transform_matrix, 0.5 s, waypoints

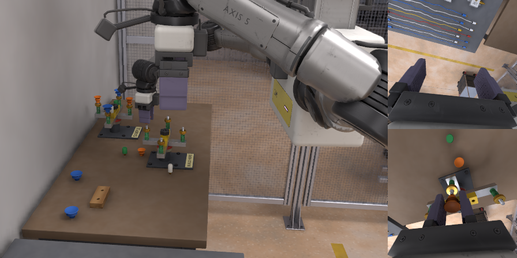R 477 -343 1021, 0 0 -100, -26 -97 0, 28. L 380 440 1387, 0 0 -100, 0 -100 0, 94. Base. Camera 379 1058 1592, -5 -92 -40, -100 4 4
right matrix: 0.965 -0.261 0.001 0.477 -0.261 -0.965 0.000 -0.343 0.001 -0.001 -1.000 1.021; gripper: 0.028
left matrix: 1.000 0.000 0.000 0.380 0.000 -1.000 0.000 0.440 0.000 0.000 -1.000 1.387; gripper: 0.094
base: 0.000 0.000 0.000

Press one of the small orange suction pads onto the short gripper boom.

right matrix: 0.965 -0.262 0.001 0.476 -0.262 -0.965 0.000 -0.341 0.001 -0.001 -1.000 1.003; gripper: 0.000
